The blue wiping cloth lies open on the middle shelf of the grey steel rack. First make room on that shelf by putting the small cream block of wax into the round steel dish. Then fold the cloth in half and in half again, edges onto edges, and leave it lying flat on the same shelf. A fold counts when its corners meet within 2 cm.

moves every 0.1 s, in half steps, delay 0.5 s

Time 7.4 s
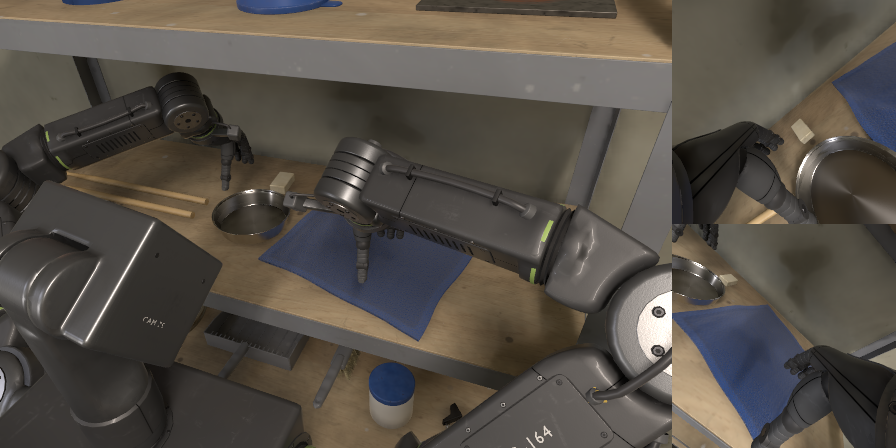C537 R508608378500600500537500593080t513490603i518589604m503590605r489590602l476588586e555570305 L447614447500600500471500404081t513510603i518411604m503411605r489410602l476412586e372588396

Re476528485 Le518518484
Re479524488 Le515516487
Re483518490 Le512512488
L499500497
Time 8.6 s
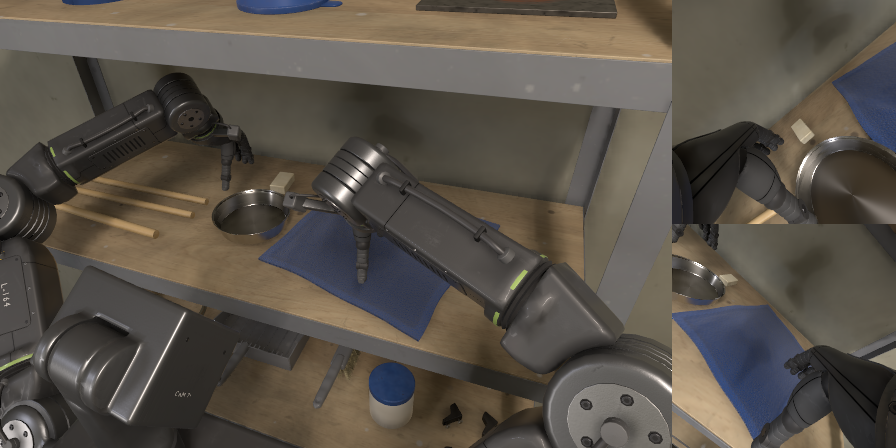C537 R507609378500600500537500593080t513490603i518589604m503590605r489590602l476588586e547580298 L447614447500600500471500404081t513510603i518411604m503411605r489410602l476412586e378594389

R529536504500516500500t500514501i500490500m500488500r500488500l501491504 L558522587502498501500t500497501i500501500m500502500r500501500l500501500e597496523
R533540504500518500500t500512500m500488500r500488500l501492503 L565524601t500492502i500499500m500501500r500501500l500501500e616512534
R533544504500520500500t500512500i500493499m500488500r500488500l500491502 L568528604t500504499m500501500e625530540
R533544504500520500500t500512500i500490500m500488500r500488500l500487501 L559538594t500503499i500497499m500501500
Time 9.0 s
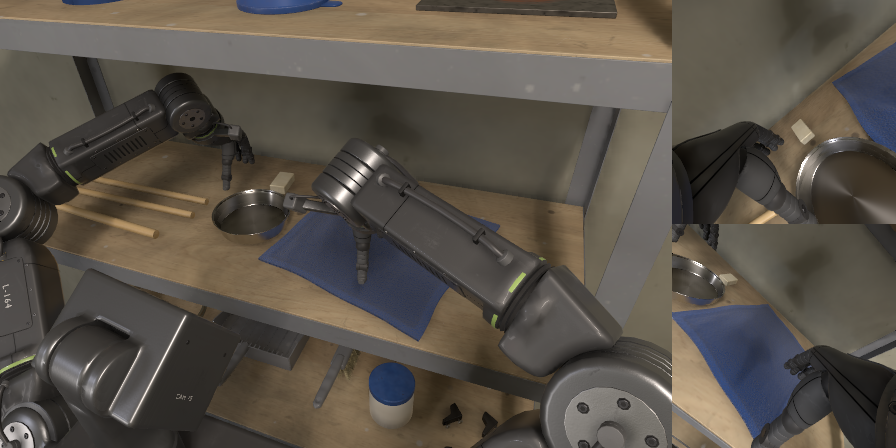C537 R508609378500600500539500592080t513492604i518585605m503587605r490587602l476586587e547580298 L449614449500600499471500404081t513509604i518413605m503412605r490412602l476413587e380594390

R531544503500522500500t500505500i500489500m500495500r500495500l500493500 L548548574
R530540502501520498500t500503500i500495500m500495500r500495500l500496500 L530552546
R525534502501518498500t500503500i500496500l500498500 L514548524
R520528500501514498500t500510498i500495499m500497499 L505534509
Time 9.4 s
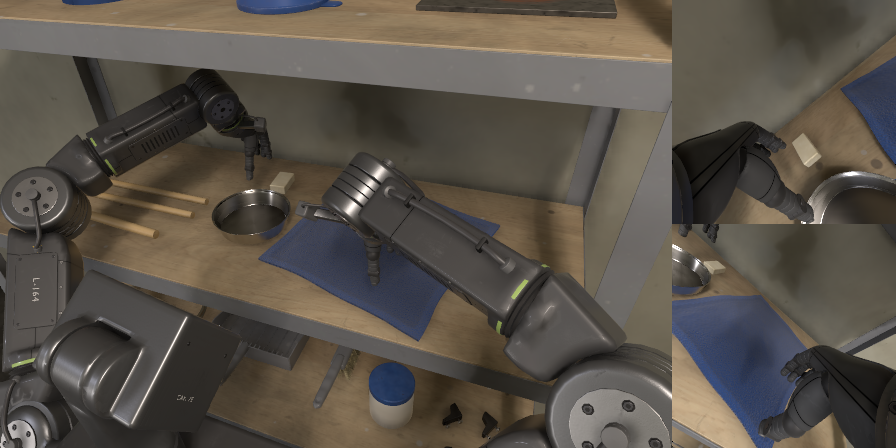C537 R513615379500600500547501588052t513508605i518574606m503571605r490571602l477574592e548582298 L458618463499600499472499404074t513502606i518417606m503414605r490415602l477418589e396594394

R515520500500510500500t500501500i500498500m500499500
R509512500t500506499i500496499m500497499l500499500
R504506500t500497500i500501500m500500501 L499502497
Rt500498500
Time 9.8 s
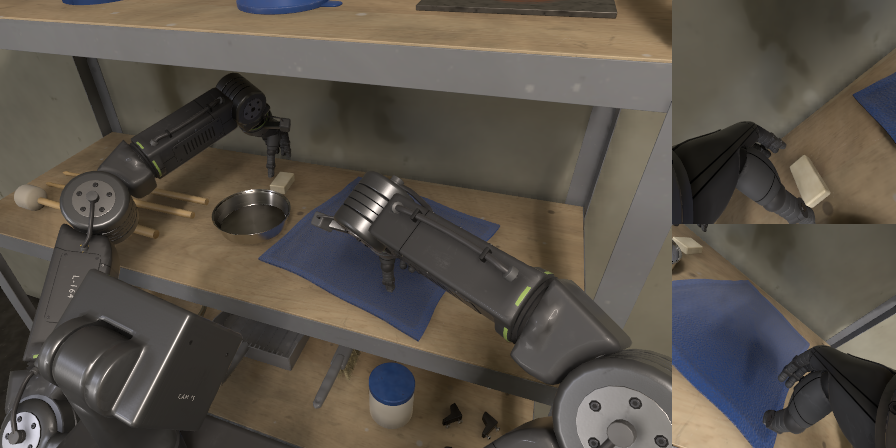C537 R518622380500600500556500583036t513515605i518564606m503563605r490563602l477565592e550583298 L464625473500600500472500404076t513506604i517419607m503415605r490415602l477418589e406600398

hold
hold
Rm500500499
hold
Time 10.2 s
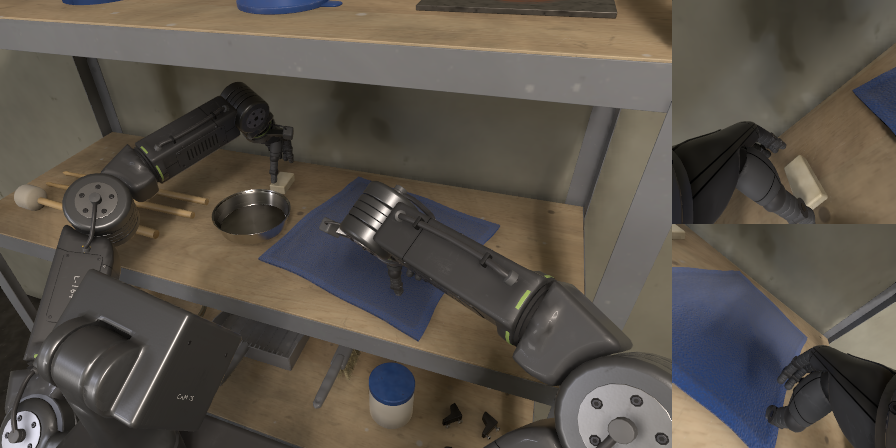C537 R520625380500600500560500580027t513520604i517560605m503561605r490562602l477564592e550584299 L464628473500600500472500404076t513506604i517419607m503415605r490415602l477418589e406601399

R499498497
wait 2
L497522497
L497544497500502500500
L497554497
L497546497498504499500
L497530497
hold
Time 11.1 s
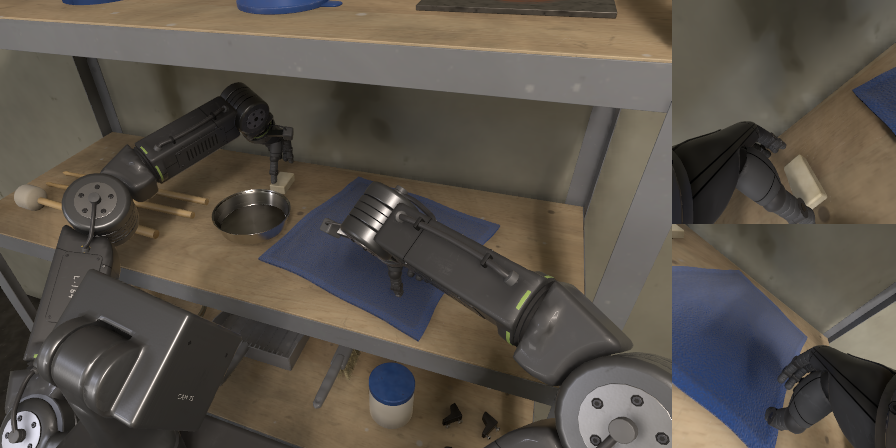C537 R520625380500600500560500580032t512517604i518562605m503562605r490562602l477564592e550584299 L464628473500600500472500404076t513506604i517419607m503415605r490415602l477418589e405601399

hold
hold
hold
Lt500494500i500499499m500506500r500506500l500505502
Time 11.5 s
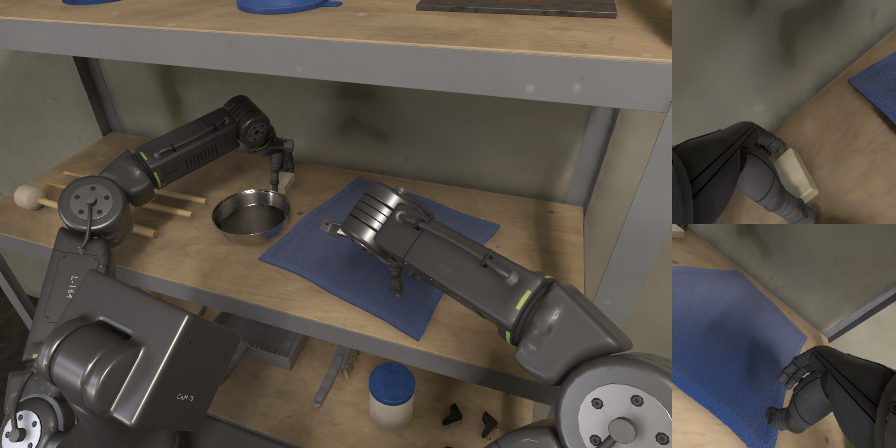C537 R520625380500600500560500580032t512517604i518562605m503562605r490562602l477564592e550584299 L464635473500600500471500404076t513506604i517419607m503415605r490415602l477418589e402603400

Lt500488500i500505499m500511500r500511500
Lt500489500i500505499m500512500r500511500l500506502
Lt500496500i500505498m500505500r500505500
Lt500499500i500500499m500501500l499499500
Lt500483499i500503501m500504500
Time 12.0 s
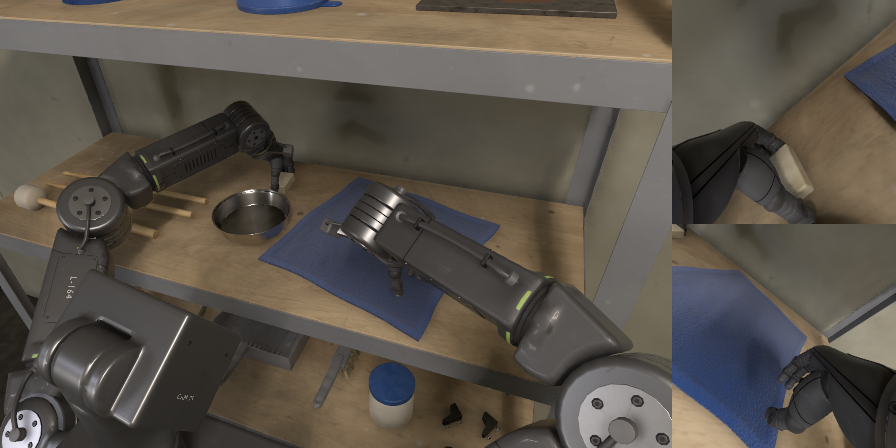C537 R520625380500600500560500580032t512517604i518562605m503562605r490562602l477564592e550584299 L464637473500600499470499405074t513504604i517419607m503416605r490417602l477420590e401604400

Lt502465494i500512501m500509499
Lt503458488i500519500m500513498r500501500
L498486499t502464490r500507500e509492495
L500462500t502466491i500520499m500517498l500503500
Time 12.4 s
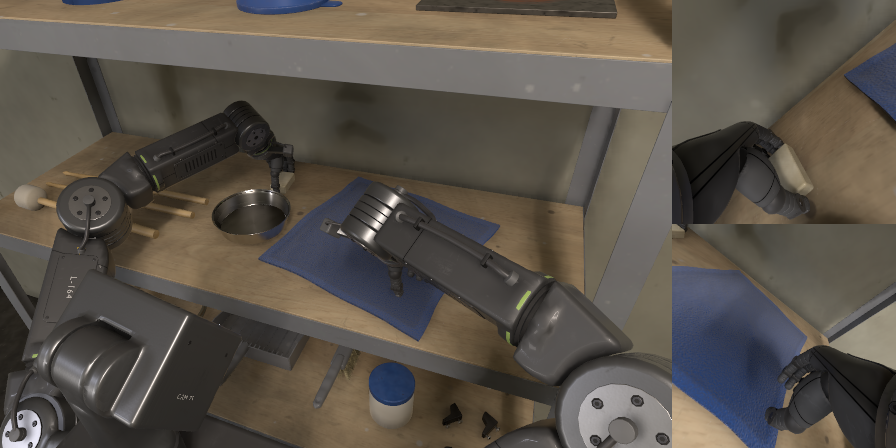C537 R520625380500600500560500580032t512517604i518562605m503562605r490562602l477564592e550584299 L464637473500600499470499405059t513496605i517425605m503425605r490426602l478428593e401604400

L497434488t501472494i500515500m500513499
L491412465t500479496i500511500m500511499r501501500
R497504497 L483416435t499485498i500507500m500509499r501498500
R497510497 L474440401t499490499i500505500m500508500e430450460
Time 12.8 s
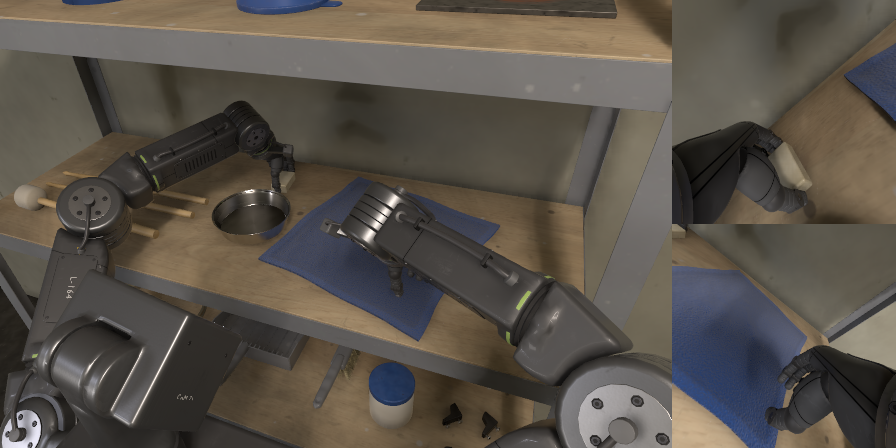C537 R520625380500600500560500580032t512517604i518562605m503562605r490562602l477564592e550584299 L464636473500600499470499405054t513490605i518423606m503423605r489427602l477425592e402603400

R497522497 L467468376t499493499i499503500m500507499r500498500e405452453
R499532497 L463488361500500500500t499494499i499502500e396458448
R499540497e502504505 L461502360t500489499i499507500m500510499r500499500
R501544498 L463518366t501481498i500510500m500511499r501500500
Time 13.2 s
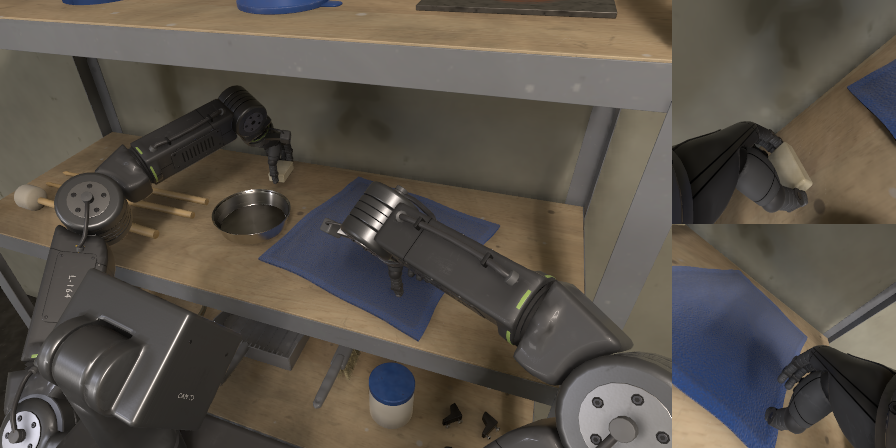C537 R520625380500600500560500580032t512517604i518562605m503562605r490562602l477564592e550584299 L463625469500600499470499405055t513491605i518423606m503423605r489430602l477428592e401599397

R498540499 L470536390t501477497i500511500m500512499r501501500
R498536499 L480554428r500502500
R498528499 L489560460t501479497l500501500
R500522500 L497554483t501481498i500509501m500511499r500501500
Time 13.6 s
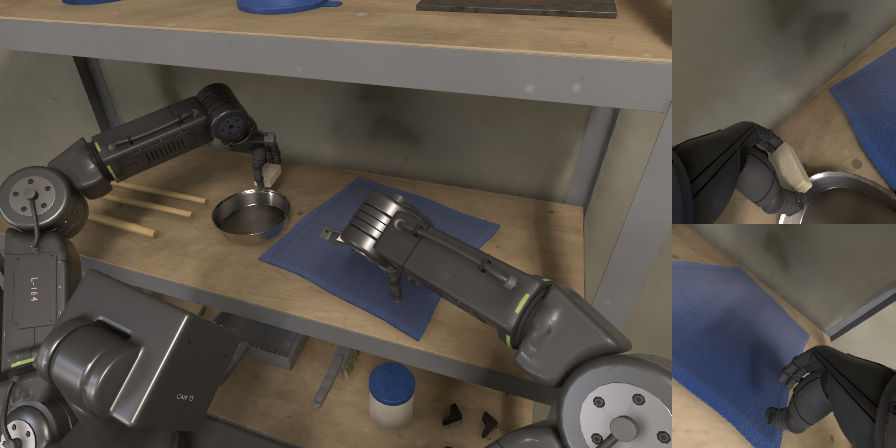C537 R520629380500600500560500580032t512517604i518562605m503562605r490562602l477564592e551584299 L458621450500600501470501405056t512492604i517424606m503424605r489430602l477428592e386591390

L499538493t501482498r501500500
R501506498 L498522495i500508500
Lt501479497i500509500
Rt500500501m500501501 Lt501477497i499511500m500512499
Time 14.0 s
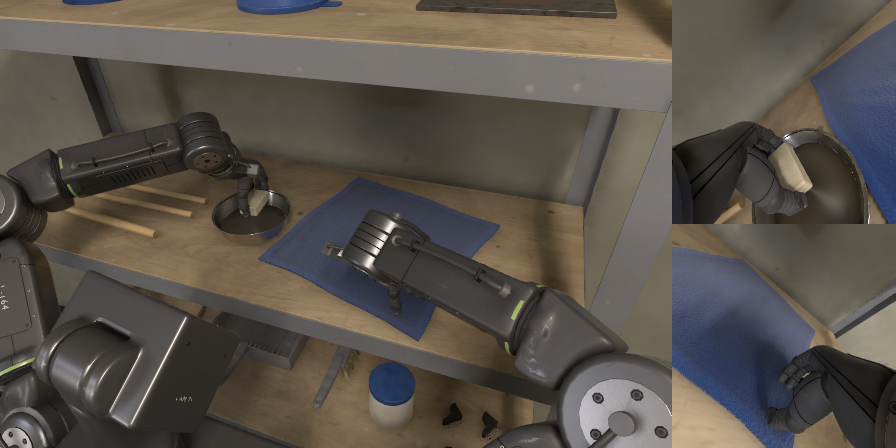C537 R520635380500600500560500580032t512517604i518562605m503562605r490562602l477564592e552585300 L454628437500600501470501405055t513492604i517424605m503425605r489431602l477428592e377592386

L501500498i499510500
Lt501479497m500511499
hold
Rt500499500i500500501 Lt500490499i500505500m500506499
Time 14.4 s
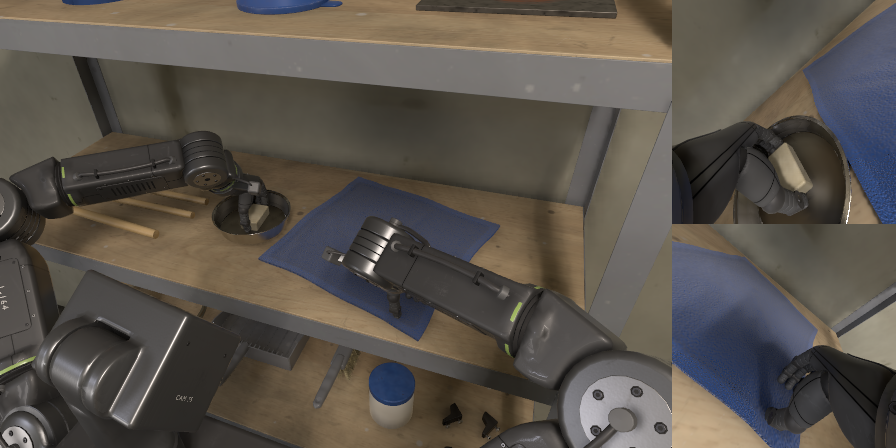C537 R520636380500600500560500580031t512517604i517561605m503561605r490562602l477564592e552585300 L454633436500600500470500405055t513492605i518425606m503425605r490431602l477429592e375593387

Rm500501501 Lt499500500i501500500m500500501
Lt500501500i500499500m500499500r500499500l500499500
Lt500501500i500498500m500498500r500498500l500498500
Ri500501500 Lt500501500i499497500m500497500r500497500l500497500
Lt500502500i500497500m500497500r500496500l501499500
Lt500506500i500497500m500495500r500491500l500493498
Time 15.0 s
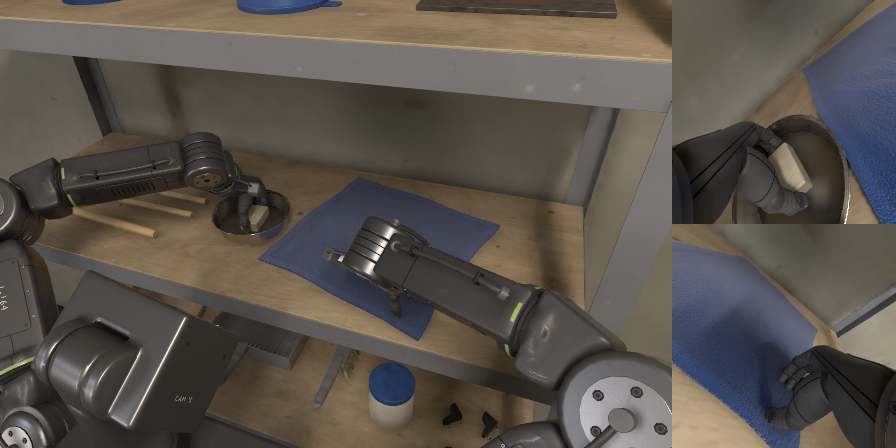C537 R520636380500600500560500580031t512518605i517561605m503561605r490562602l477564592e552585301 L454633436500600500470500405056t513493604i517424606m503425605r490431602l477429592e376593387

Rt501499500 Lm500495500
Ri501502500 Li500501500m500496500
Rm500502501
R503504497500498500500 L500494500
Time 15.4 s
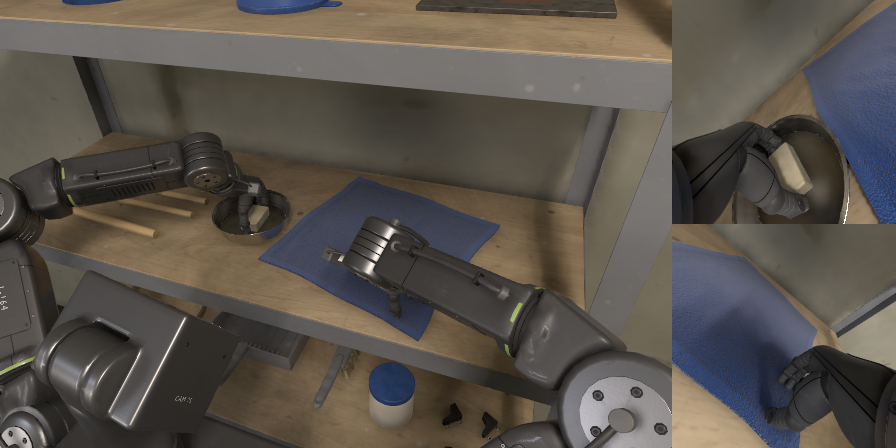C537 R520636380500600500560500580031t512517605i517561606m503561605r490562602l477564592e552585300 L454633436500600500470500405060t513495604i517421606m503423605r489429602l476426592e376593387

R511504496500494500500 L500484500
R521504492500490500500t500498500 L500468500m500501500e506488492
R533504490500484500500i500502500 L501452498m500503500e507482488
R542504488500478500500t499499500 L502440495
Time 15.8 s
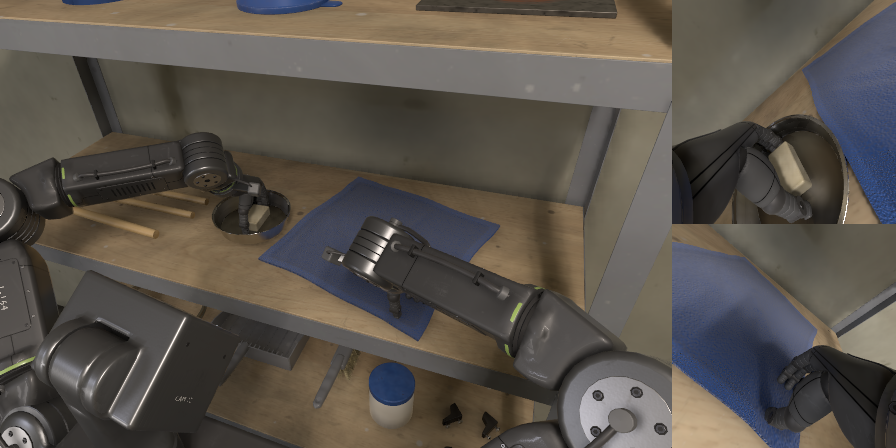C537 R520636380500600500560500580031t513517605i518561605m503561605r490562602l477564592e552585300 L454633436500600500470500405069t513500604i517420606m503418605r489421602l476420590e376593387

R549504489500474500500 L504436491m500502500
R551504490500474500500e550562472 L512438483500502500500
R552504490500474500500t498499500m499503500e549566474 L518446473500506500500m500501500e516478483
R549504493498476499500e543560477 L524458465500508500500e519470476
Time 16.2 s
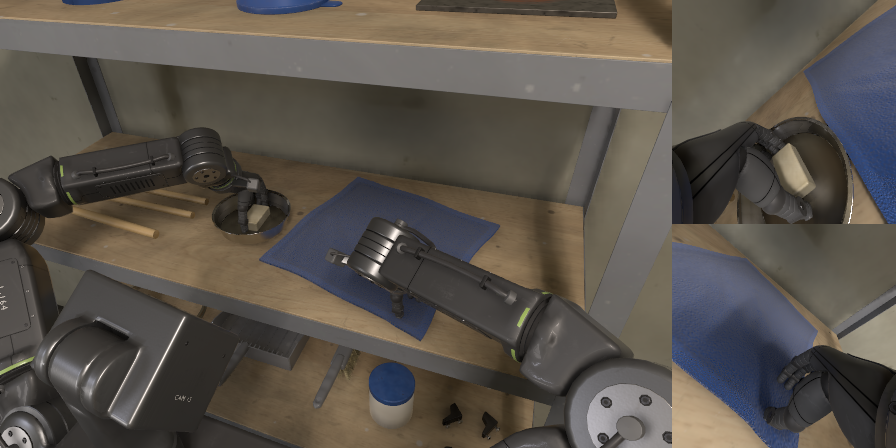C537 R522636379500600500556500583032t514517604i518561605m504561605r490562602l477564592e555588298 L454630436500600500470500405068t513501604i517421606m503418605r489421602l476420590e376592386

R542504494498478499500i499501500 L527468459500510500500e518470475
R530496496500484500500 L527476459500510500500e516476479
R519486497 L524482465500508500500
R509462500500496500500 L518488475500506500500
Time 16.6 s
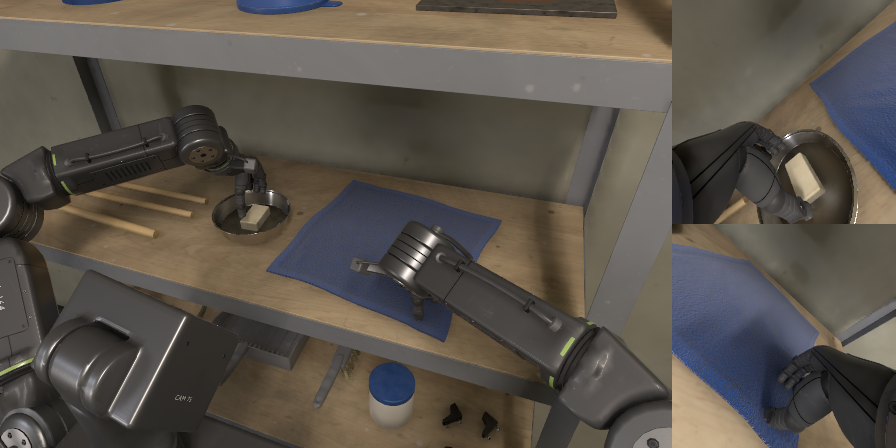C537 R528636378500600501546500589032t514517604i518562605m504561605r490562602l477564592e560593295 L455621435500600500470500405068t513501604i517421606m503420605r489421602l476420590e377590385

R501430503m500500501
R496408505i501499500m500498500 L501496492
R492402508500504500500t501501500e467450511
R492412508500508500500e464448508
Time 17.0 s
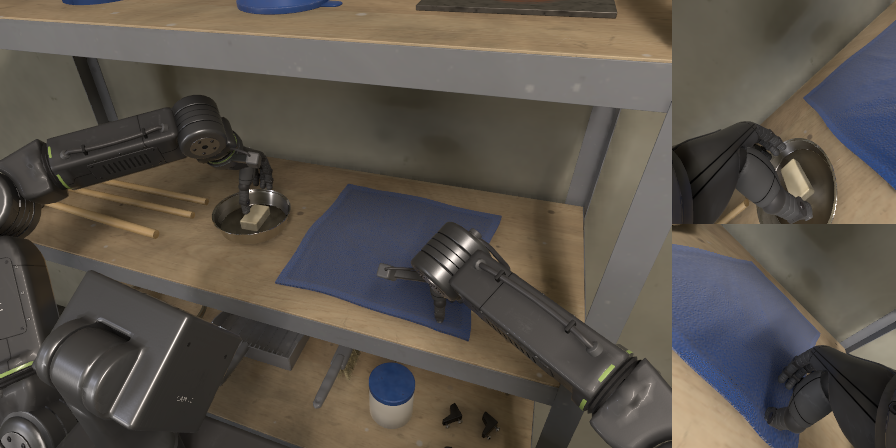C537 R535636378500600500535500594033t512517604i517562605m503563605r490562602l477564592e565602291 L460616428500600500465500407067t513501604i517421606m503421605r489421602l476420590e381585381

R493432506500510500500e466454507
R497454503500510500500
R497474501
hold
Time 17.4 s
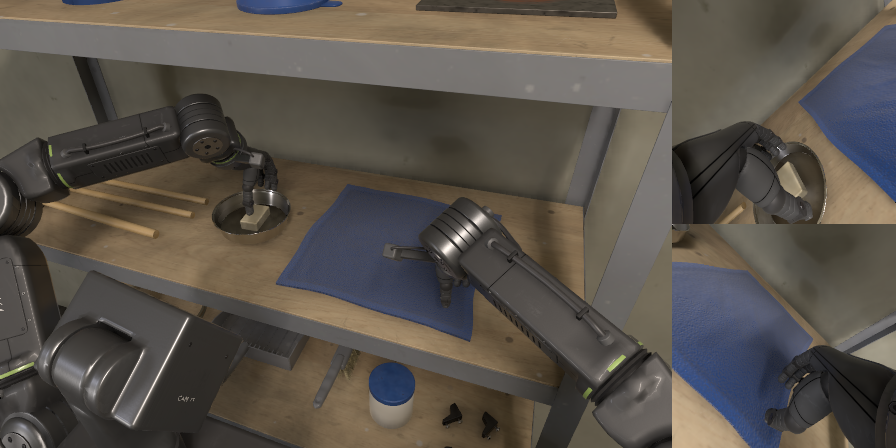C537 R535624378500600500535500594033t512516604i518562605m503562605r490562602l477564592e563598292 L461615426500600500463500407067t513501604i517421606m503421605r489421602l476420590e381584380

hold
hold
hold
hold
